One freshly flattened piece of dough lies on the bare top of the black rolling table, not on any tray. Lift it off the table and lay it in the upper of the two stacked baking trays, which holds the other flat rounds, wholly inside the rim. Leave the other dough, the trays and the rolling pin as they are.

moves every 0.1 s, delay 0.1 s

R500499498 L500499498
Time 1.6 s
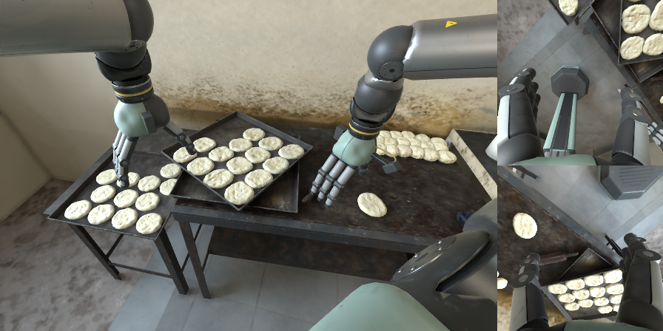C542 R557608352500600499416500445126t500425645i523574647m500574647r477574647e610513305 L450585346500600500583501556126t500576645i523426647m500426647r477426647e438501266

hold
Le499506505
hold
R502499500500498500500t500503500i500497500m500497500r500497500 L499497499e500507505
R507499503500494500500t500505500i500495500m500495500r500495500e494489496 L499493498e502505504
R513499507501488500500e492484494 L500490498e505502502
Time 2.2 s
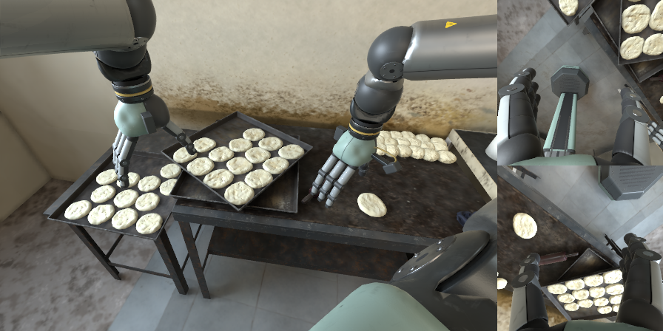C542 R557608352500600499417500444126t500425645i523573647m500573647r477573647e610513305 L450584346500600500583501556126t500576645i523426647m500426647r477426647e437502268

R519500510501483500500t500504500i500496500m500496500r500496500e496490495 L500487498
R525500514500478500500t500505502i500498501m500498501r500498501 L500490498
R530501517500473500500t500499500i500500499m500500499r500500499 L500495498
R533501519501470500500t500500499i500501500m500501500r500501500e502502499
R534501520501469500500t500508502i500496501m500496501r500496501e501502501
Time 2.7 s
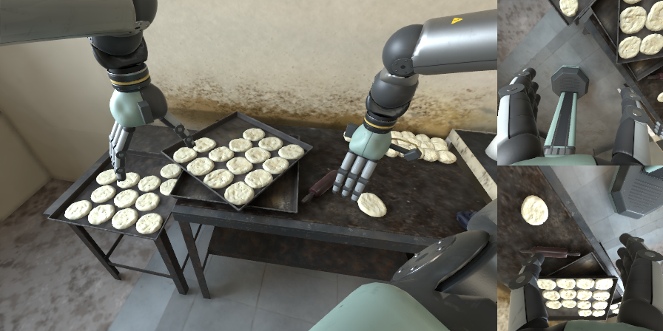C542 R569609360500600499442499418118t500431646i523567647m500567647r477567647e608508302 L450580346500600500583501556126t500576645i523426647m500426647r477426647e438502267

R534501519501469500500t500499499i500499500m500499500r500499500
R534501519501469499500t500501500i500499500m500499500r500499500
R533500519501469499500t500507501i500497500m500497500r500497500
R533501519501469499500t500499499i500501499m500501499r500501499
R532501518501471500500
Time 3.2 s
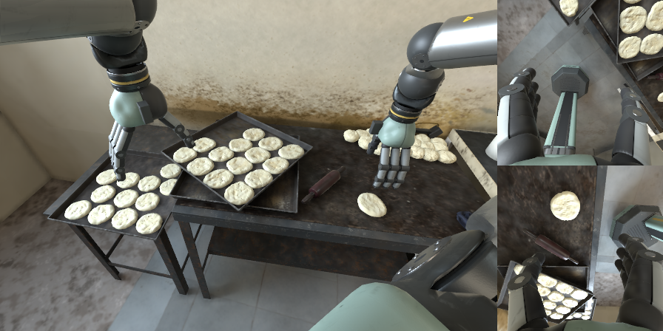C542 R587610371500600499497499400114t500434646i523565647m500565647r477565647e606506304 L450580346500600499583501556126t500576645i523426647m500426647r477426647e438501267

R528500516501475500500
R523500513501480499500t500497499
R517500509501484499500
R512499506501489500500
R509499504500495500500
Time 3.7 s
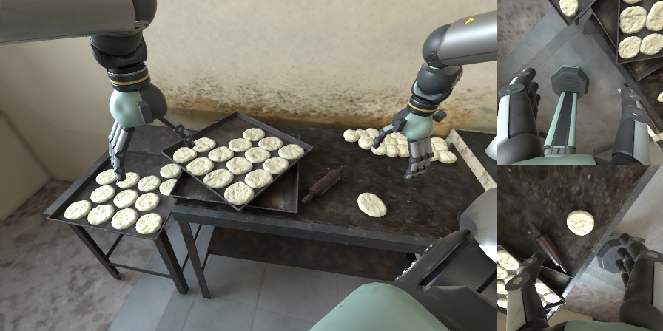C542 R602611380500600500540500409117t500432645i523567646m500567646r477567646e602506308 L450580346500600499583501556126t500576645i523426647m500426647r477426647e438501267

R506499502 L500499498
hold
R500499499501500500500
hold
hold
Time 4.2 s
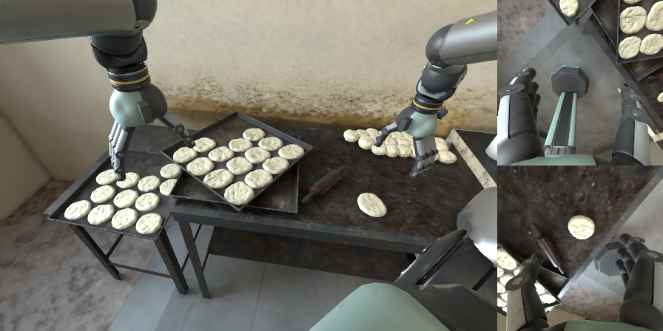C542 R605611382500600500545500411117t500432645i523567646m500567646r477567646e601506310 L450580346500600499583501556126t500576645i523426647m500426647r477426647e438501267

hold
hold
R499497497 L499499497
hold
hold
hold
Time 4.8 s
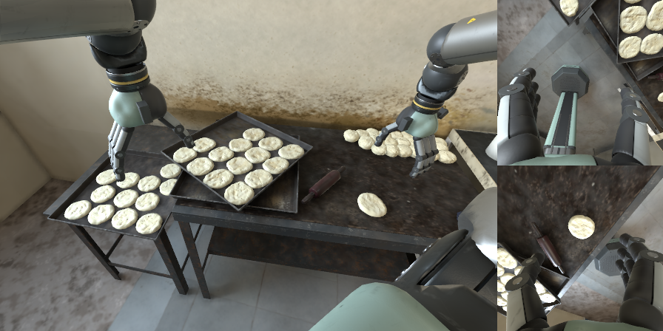C542 R604611381500600500545500410117t500432645i523567646m500567646r477567646e601506309 L450580346500600499583501556126t500576645i523426647m500426647r477426647e438501267

hold
R500500499 L500501498
R500504498e498506503 L500504497e502507502
R500509498e498512503 L499510498e502513501
R500515498e498518503 L499515498e503519502
R499520499e499522504 L500520498e502522502
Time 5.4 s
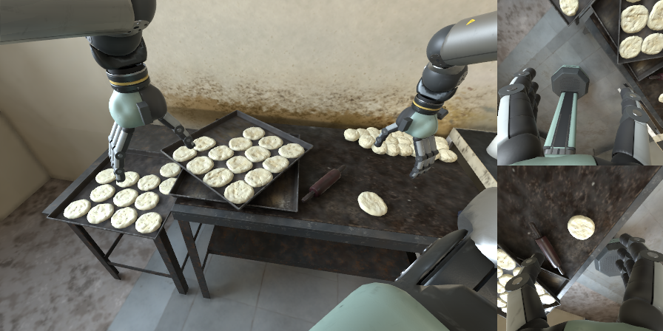C542 R605611381500600500545500411117t500432645i523567646m500567646r477567646e601506309 L450580346500600499583501556126t500576645i523426647m500426647r477426647e438501267

R499524499e500525504 L500525498e500524503
R500523498e500524504 L499524499e500523503
R500519498e499521503 L500519498e502522502
R500516498e499521502 L500517497e503521501
R500518498e499522503 L500519497e503522501
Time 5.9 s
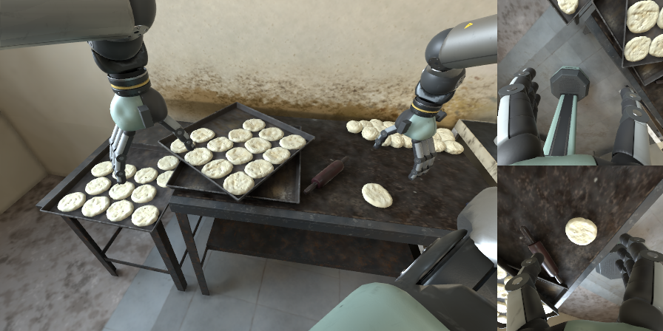C542 R605612381500600500545500410117t500432645i523567646m500567646r477567646e601508310 L450581346500600500583501556126t500576645i523426647m500426647r477426647e437503267

R499519498e499522503 L499520498e503523502
R500520499e499523503 L499520499e502523502
R500519499e499522503 L500520499e502522502
R500518498e499521503 L500519498e503521502
R500517498e499521503 L500518498e503521502
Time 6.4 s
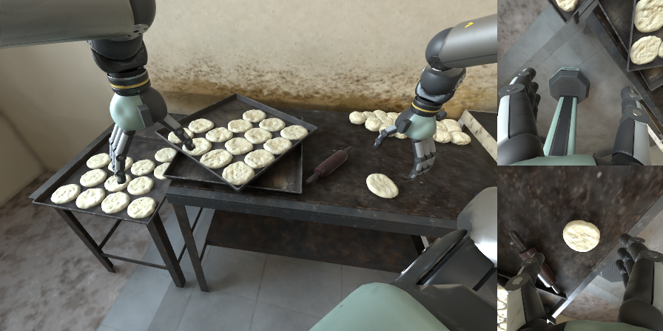C542 R605613381500600500545500410117t500432645i523567646m500567646r477567646e601508310 L450582346500600499583501556126t500576645i523426647m500426647r477426647e437503267

R499517498e499521503 L500518498e502521502
R499518499e499521503 L500518498e502521502
R500517499e499520503 L499517498e503521501
R500517499e499521502 L500518498e503521501
R500518498e499522503 L500519498e503522502
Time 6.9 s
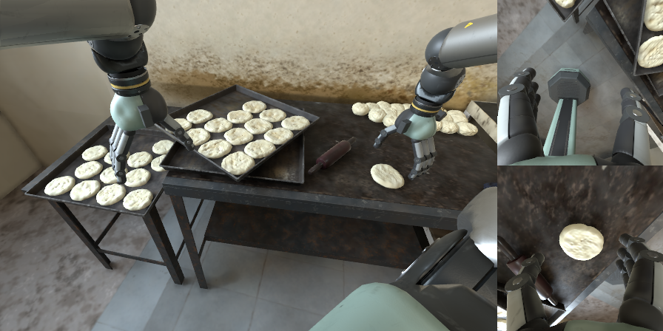C542 R604612381500600500545500410117t500432645i523567646m500567646r477567646e601507310 L450581346500600499583501556126t500576645i523426647m500426647r477426647e437502267

R500517498e499521502 L500518498e503522501
R500513499e498519501 L500514499e505520500
R499507499e498513502 L499507499e505514501
L499501498
hold
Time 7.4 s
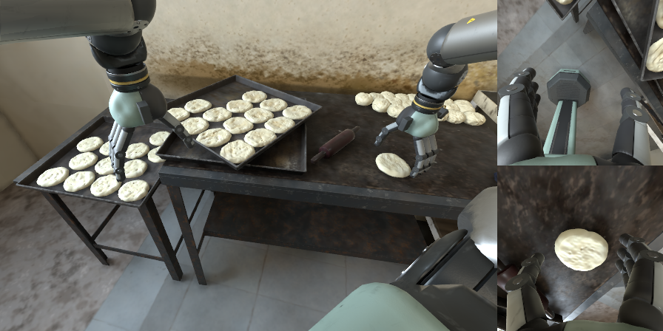C542 R604611381500600500545500410117t500432645i523567646m500567646r477567646e601506309 L450580346500600499583501556126t500576645i523426647m500426647r477426647e438501267

L500500498
hold
hold
R500500498t500501500i500499500m500499500r500499500
R498501496
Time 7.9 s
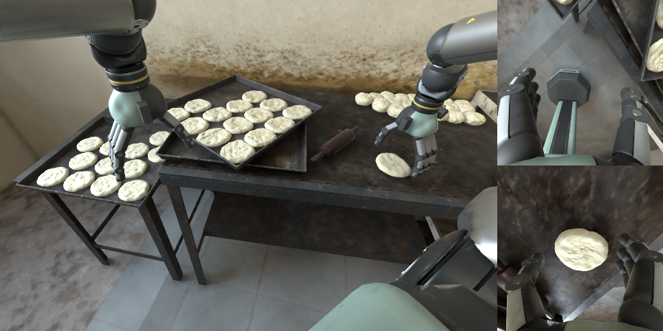C542 R604611381500600500545500410117t500432645i523567646m500567646r477567646e601506309 L450580346500600499583501556126t500576645i523426647m500426647r477426647e438501267

R496501496
R496502495
R497503496
R499504498
R500504498
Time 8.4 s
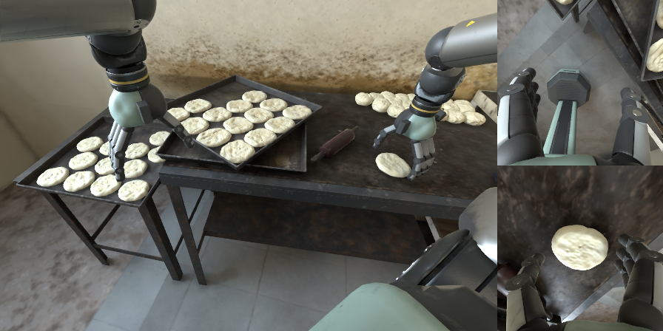C542 R603612380500600500545500411115t500433645i523566646m500566646r477566646e602506309 L450580346500600499583501556126t500576645i523426647m500426647r477426647e438501267

R500505498500500499500
R499504499
R499504499
R500505499
R500505498
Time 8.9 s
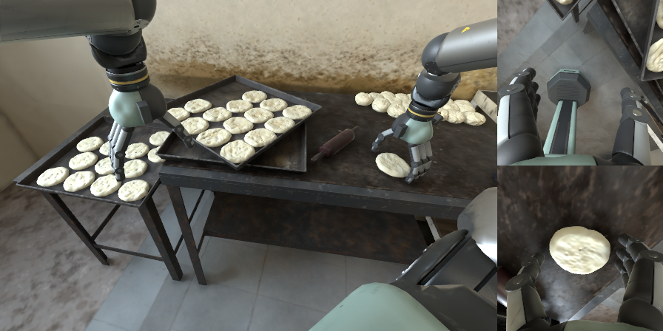C542 R603615380501600500545500411115t500433645i523566646m500566646r477566646e602507310 L450580346500600499583501556126t500576645i523426647m500426647r477426647e438501267

R500504499
R500499499
hold
hold
hold
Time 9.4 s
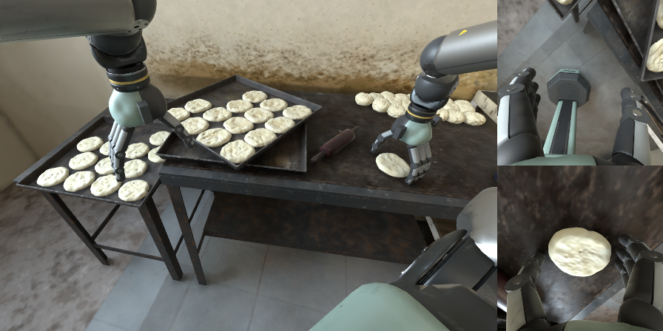C542 R603616380501600500545499411116t500433645i523566646m500566646r477566646e602508310 L450580346500600499583501556126t500576645i523426647m500426647r477426647e438501267

hold
hold
R499498498500500501500t500502500i500496500m500496500r500496500
Rt500504500i500494500m500494500r500494500
Rt500504500i500494500m500494500r500494500
Rt500503500i500494500m500494500r500494500
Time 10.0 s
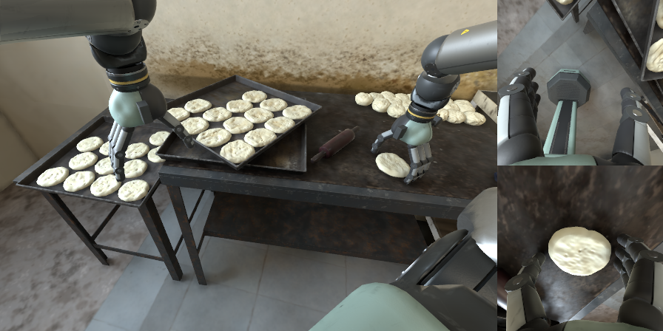C542 R603616380500600500545500411109t500435645i523561646m500562646r477562646e602508310 L450580346500600499583501556126t500576645i523426647m500426647r477426647e438501267

Rt500503499i500494500m500494500r500494500
Rt500503499i500494500m500494500r500494500
Rt500503500i500494500m500494500r500494500
Rt500504500i500494500m500494500r500494500
Rt500505500i500494500m500494500r500494500
Rt500505500i500494500m500494500r500494500
Rt500505500i500494500m500494500r500494500
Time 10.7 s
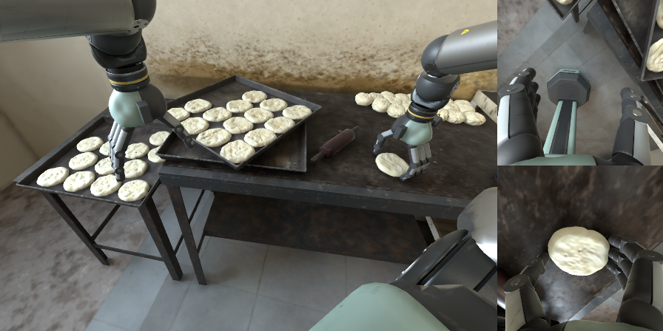C542 R603616380500600500545500411091t500442645i523550646m500551646r477550646e602508310 L450580346500600499583501556126t500576645i523426647m500426647r477426647e438501267

Rt500505500i500494500m500494500r500494500
Rt500506501i500494501m500494501r500494501
Rt500506501i500494501m500494501r500494501
Rt500506500i500494500m500494500r500494500
Rt500506500i500495500m500495500r500495500
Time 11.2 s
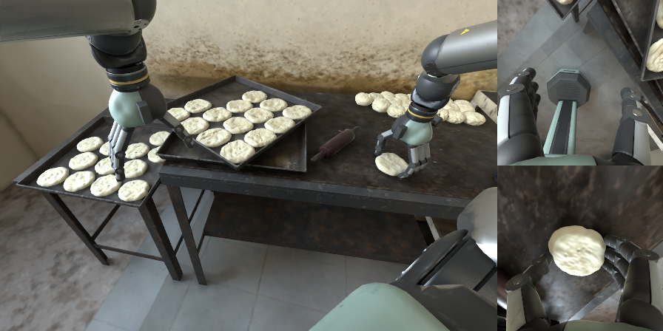C542 R603616380500600500545500411080t500447645i523543647m500545647r477543647e602508310 L450580346500600499583501556126t500576645i523426647m500426647r477426647e438501267

Rt500506500i500495500m500495500r500495500
Rt500506500i500495500m500495500r500495500
Rt500506500i500495500m500495500r500495500
Rt500506500i500495500m500495500r500495500
Ri500495500m500495500r500495500
Rt500505500i500495500m500495500r500495500
Rt500505500i500495500m500495500r500495500
Rt500505500i500495500m500495500r500495500
Rt500505500i500495500m500495500r500495500
Rt500505500i500495500m500495500r500495500
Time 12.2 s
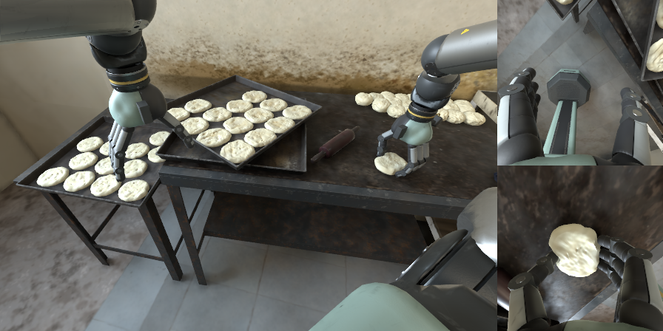C542 R603616380500600500545500411062t500456645i523534647m500536647r477535647e602508310 L450580346500600499583501556126t500576645i523426647m500426647r477426647e438501267

Rt500505500i500495500m500495500r500495500
Rt500505500i500495500m500495500r500494500
Rt500505500i500495500m500494500r500494500
Rt500505500i500494500r500494500
Rt500505500i500494500m500494500r500494500
Rt500505500i500494500m500494500r500494500
Ri500494499m500494499r500494499
Rt500505499i500494499m500494499r500493499
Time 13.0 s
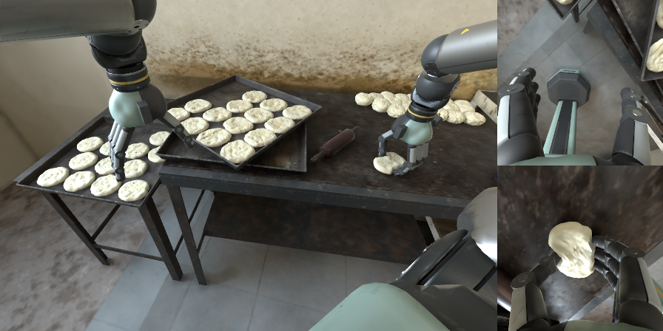C542 R603616380500600500545500411049t500461645i523525647m500527647r477527647e602508310 L450580346500600499583501556126t500576645i523426647m500426647r477426647e438501267

Rt500505499i500494499m500494499r500493499
Rt500505500i500495500m500495500
Rt500505500i500495500m500495500r500494500
Rt500505500i500495500m500495500
Rt500501500i500494500m500494500r500494500
Ri500494500m500494500r500494500
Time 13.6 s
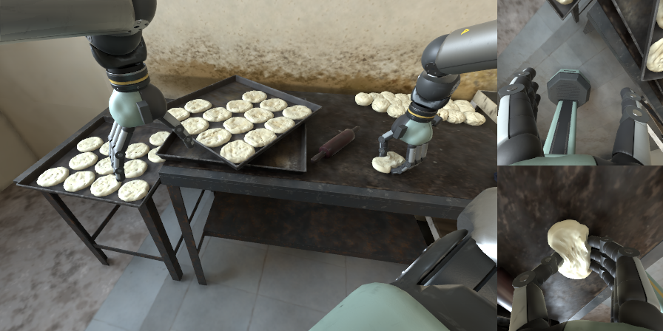C542 R603616380500600500545500411040t500464645i523519647m500521647r477520647e602508310 L450580346500600499583501556126t500576645i523426647m500426647r477426647e438501267

Ri500494499m500494499r500493499
Ri500493499m500493499r500493499
Ri500493499m500493499r500493499
Rt500501500r500494500
Ri500494500m500494500r500494500
Ri500494500m500494500r500494500
Rt500501499i500494499m500494499r500493499
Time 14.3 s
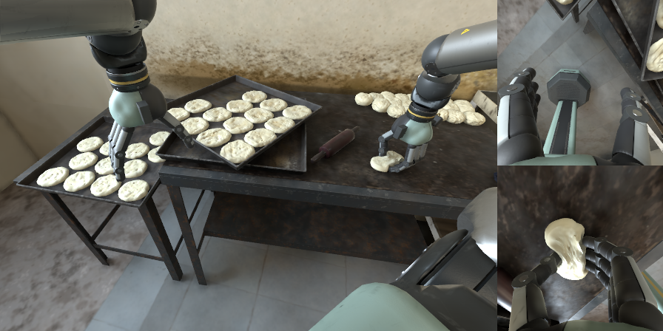C542 R603616380500600500545500411034t500462645i523512647m500514647r477513647e602508310 L450580346500600499583501556126t500576645i523426647m500426647r477426647e438501267

Ri500493499m500493499r500492499
Rt500501499i500493499m500493499r500492499
Rt500501500i500494499m500494499r500493499
Rt500501500i500493499m500493499r500493499
Rt500501500m500494499r500494499
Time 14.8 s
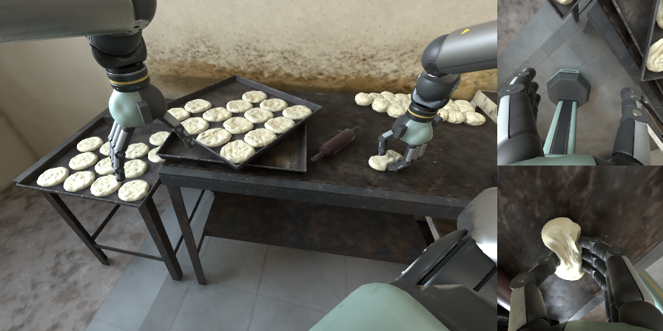C542 R603616380500600500545500411030t500460645i523505647m500507647r477506647e602508310 L450580346500600499583501556126t500576645i523426647m500426647r477426647e438501267

Rt500501500m500494499
R500500499501500500500t500504500i500498499m500498499r500498499
R500498498504500502500r500498499
R500497498507500504500
R501495498511500505500
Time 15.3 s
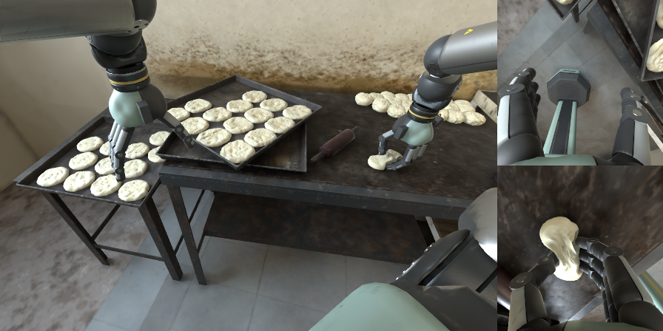C542 R603615380498600503545504411027t500459645i523502647m500504647r477503647e606508306 L450580346500600499583501556126t500576645i523426647m500426647r477426647e438501267

R502493497514500506500
R501492496516500508500
R501491496516500508500
R501489497516500508500
R501488497516500508500
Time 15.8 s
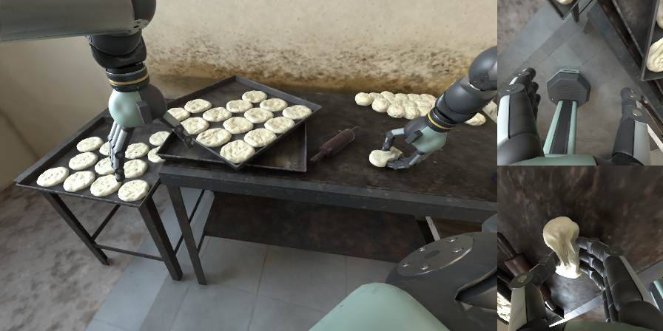C542 R603613380486595527543531415027t500460645i523502647m500504647r477503647e615509290 L450580346500600499583501556126t500576645i523426647m500426647r477426647e438501267

R500486497516500508500
R501483497515500507500
R501481497512500506500t500503499
R500480497510500505500
R500480498509500505500i500498499
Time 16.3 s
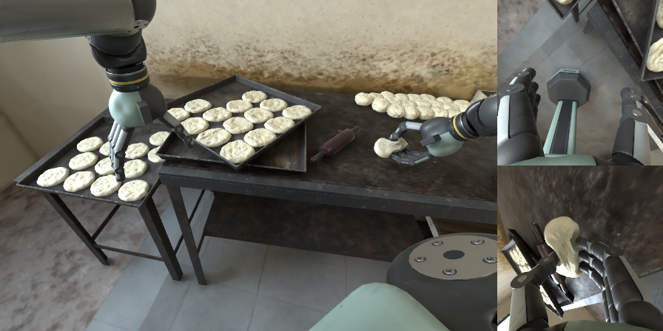C542 R603603380473580553536560428026t500460645i523502647m500504647r477503647e621513268 L450580346500600499583501556126t500576645i523426647m500426647r477426647e438502268

R501480498507500504500t500503500m500498499
R500483498504500502500
R499486499
R499492499
hold
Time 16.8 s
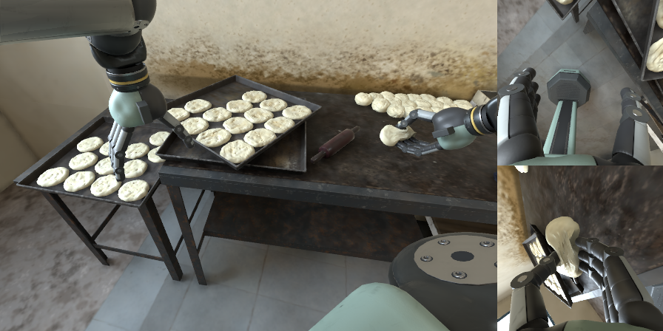C542 R603595380470574560533567434025t500461645i523502647m500504646r477503647e622513263 L450580346500600499583501556126t500576645i523426647m500426647r477426647e438502268

hold
Rr500497499
hold
Re504507500
Re507514498
Re508516498
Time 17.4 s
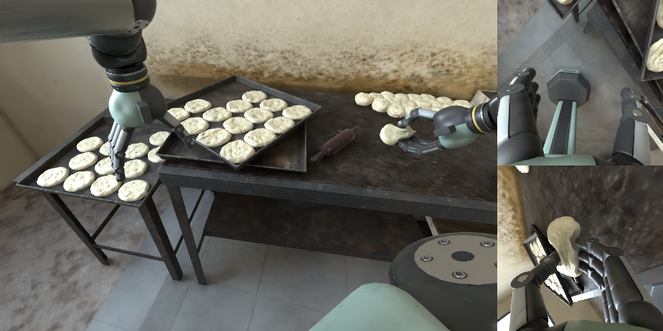C542 R603595380470574560533567433024t500461645i523502647m500504646r477502647e622514262 L450580346500600499583501556126t500576645i523426647m500426647r477426647e438502268

R498498500e506513501
R492495504e503507506
R484492510
R477490515
R471490520
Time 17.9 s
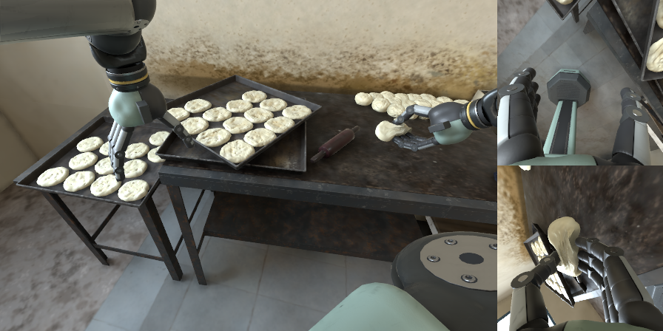C542 R599593382470574560533567434024t500462645i523502647m500503646r477502647e624519263 L450580346500600499583501556126t500576645i523426647m500426647r477426647e438502268

R464491525501500501500
R460493529
R458496530502500501500
R457497530503500501500
R458498529503500501500
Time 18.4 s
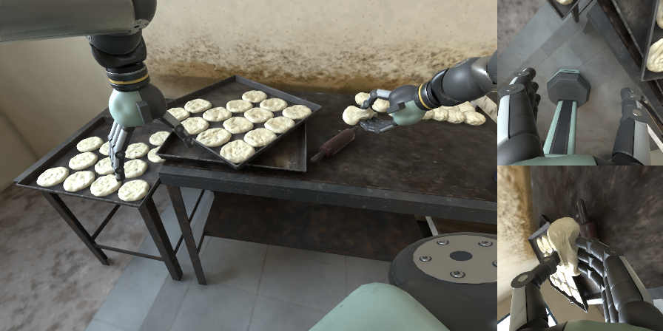C542 R580590397469573561532568434024t500462645i523502647m500503646r477502647e624521280 L450580346499600499583501556126t500576645i523426647m500426647r477426647e438501267

R457498529503500501500e495523543
R457498530503500501500
R458498530503500501500
R457498530503500501500
R458498529503501501500
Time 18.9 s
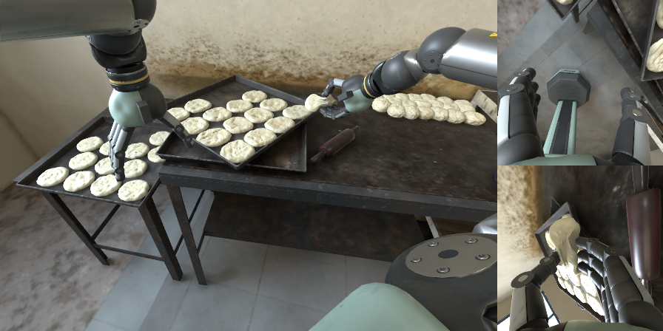C542 R556590414467570564531572438024t500462645i523502647m500503646r477501647e620533304 L450580346499600499583501556126t500576645i523426647m500426647r477426647e438501267

R463499527503501501500e475574548
R466499525e464570545
R462497526503500501500e456554541
R456497528503500501500e453537537
R456498529503500501500t500502500
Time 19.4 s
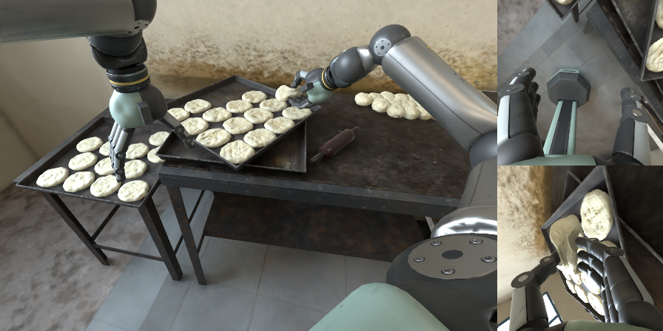C542 R535590430466566567529575441024t500462645i523502647m500503646r477501647e604566328 L450580346499600499583501556126t500576645i523426647m500426647r477426647e438501267

R456496530503500501500
R458497530503501501500
R458498530504501501500
R458498530504501501500i500498500m500498500
R459498530503501501500
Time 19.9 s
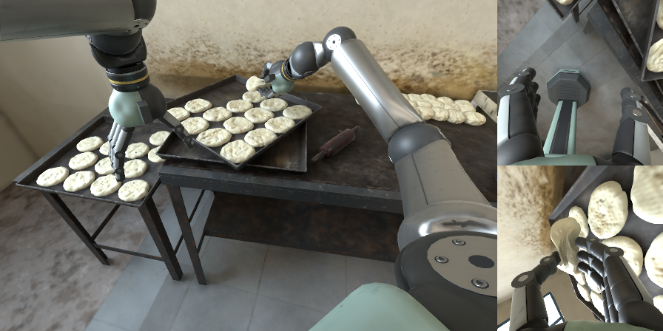C542 R511590447465563569528578444023t500462645i523502646m500503646r477501647e579573343 L450580345499600499583501556126t500576645i523426647m500426647r477426647e438501267

R459497530503500502500t500502499
R459498530504500502500i500498499
R460502530t500503499r500498499
R462508528i500498499
R471517522
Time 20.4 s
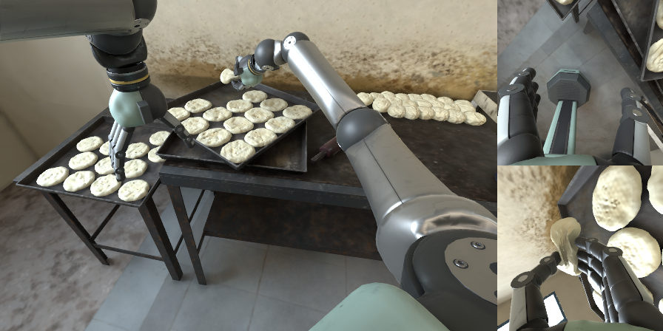C542 R488591464463560571527580447022t500463645i523501647m500502647r477501647e553569350 L450580345499600499583501556126t500576645i523426647m500426647r477426647e438501267

R484524513t500502500
R494525507
R500521503
R501515499
R501509498501501500500
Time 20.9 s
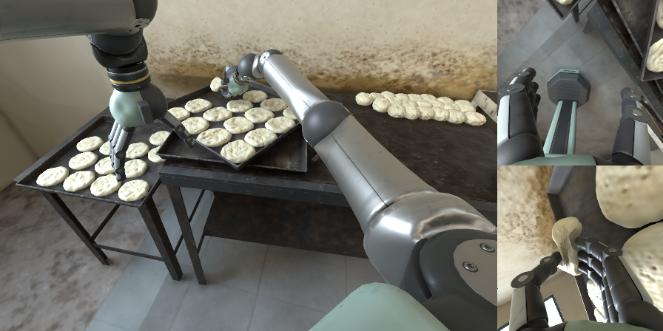C542 R478603471464559572527580447022t500463645i523501647m500502647r477501646e538567350 L451580345499600499583501556126t500576645i523426647m500426647r477426647e439501267

R500503498
hold
hold
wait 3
R502498497
hold
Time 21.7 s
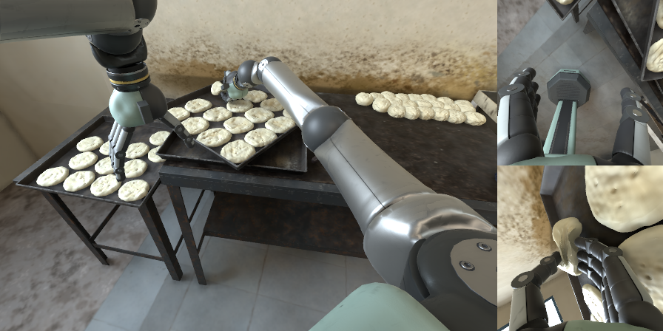C542 R478606471464559572526581447022t500463645i523501647m500502647r477501646e538569350 L451580345500600499583501556126t500576645i523426647m500426647r477426647e438501267

hold
hold
R499496498
R498494499i500505501m500506501r500505501
R498492500i500520501m500517501r500520501
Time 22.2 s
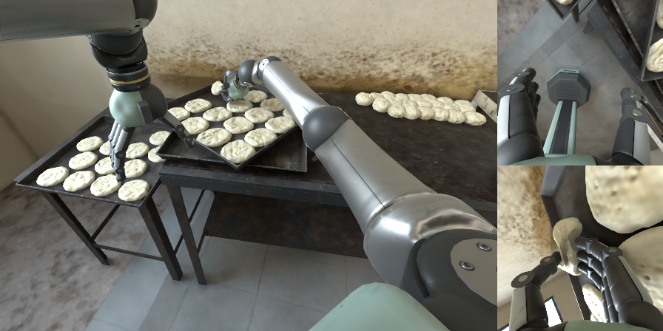C542 R479606471464559572526581447022t500463645i523501647m500502647r477501646e539569350 L451580345500600499583501556126t500576645i523426647m500426647r477426647e439501267

R499491500i500525500m500529500r500526500
R500490499i500527499r500527499
R500490498m500518499
R501489496
R502486492r500504500
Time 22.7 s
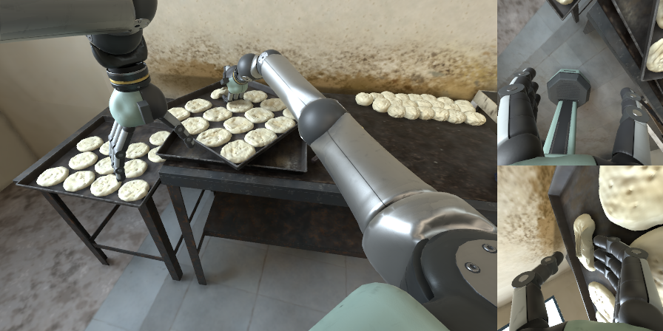C542 R478601472464559572526581447049t500464645i523531647m500531647r477531646e536565350 L451580345500600499583501556126t500576645i523426647m500426647r477426647e439501267

R505483488i500502500
R508479484t500498500i500503500m500502500r500502500
R510474478t500495500i500506500m500505500r500506500
R512469473t500492500i500509500m500508500r500509500
R513467472t500491500i500508500m500508500r500509500e522504498
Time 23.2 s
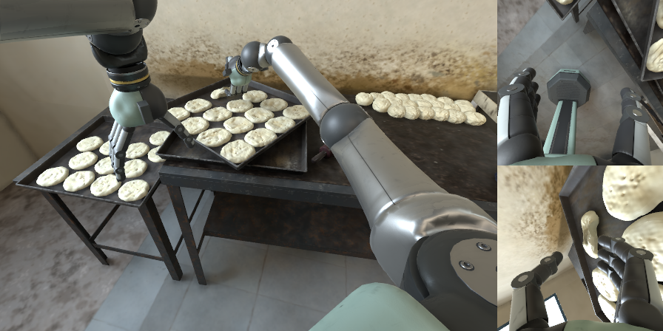C542 R482590464464558573526581448057t500462645i523537647m500537647r477537647e548567350 L451580345500600499583501556126t500576645i523426647m500426647r477426647e438501267

R512468473i500506500m500506500
R509476478
R506484485
R502492492
hold
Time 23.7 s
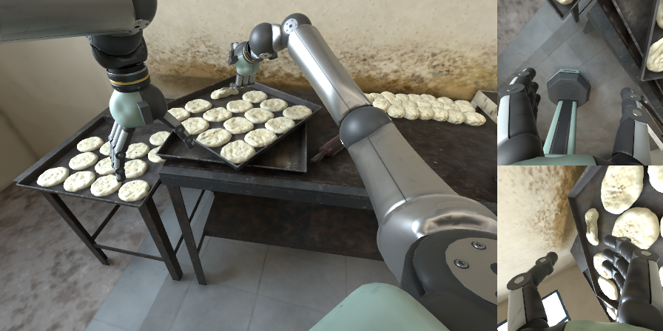C542 R487578454464558573526581448071t500455645i523544647m500544647r477544646e558569350 L450580346500600499583501556126t500576645i523426647m500426647r477426647e438501267

hold
R500498498
R500498498
hold
hold
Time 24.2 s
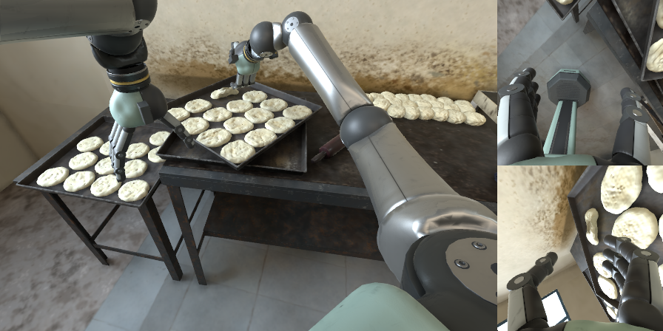C542 R487578454464559573526581447071t500454645i523544647m500544647r477544646e558568350 L451580345500600499583501556126t500576645i523426647m500426647r477426647e438501267

hold
hold
hold
hold
hold
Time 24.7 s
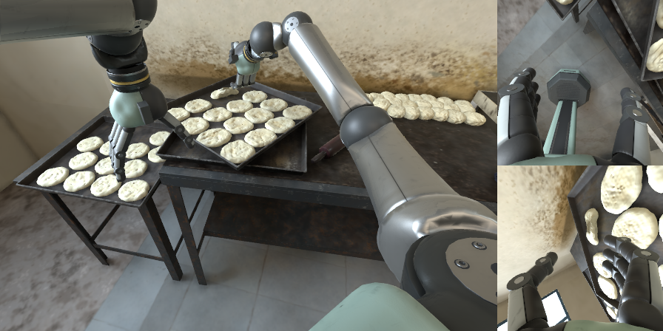C542 R487578454464559573526581447071t500454645i523544647m500544647r477544646e558568350 L451580345500600499583501556126t500576645i523426647m500426647r477426647e438501267

done
